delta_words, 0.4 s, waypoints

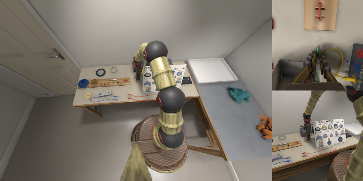R 23 881 608, 2 99 -10, -17 10 98, 10. Base. Camera 926, 0 89 45, 100 0 0

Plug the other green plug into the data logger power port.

R up 10 cw 1 close 10 B501500500
